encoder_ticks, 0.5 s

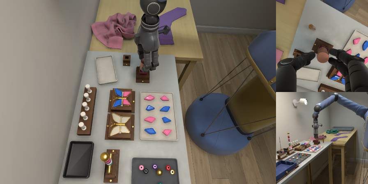R joints 125 26 -124 109 -64 24 68, 733 -109 100, 0 0 -100, -18 98 0, 40, tips 0 -32 176, 15 31 178, -15 31 178. Torso joints 543. Camera 873 327 637, -14 -47 -87, -98 18 6
3467,2344,641,3283,1317,2317,2825,40,0,-32,176,15,31,178,-15,31,178,543

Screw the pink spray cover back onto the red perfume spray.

3509,2312,572,3284,1387,2345,2188,39,0,-32,176,15,31,178,-15,31,178,544
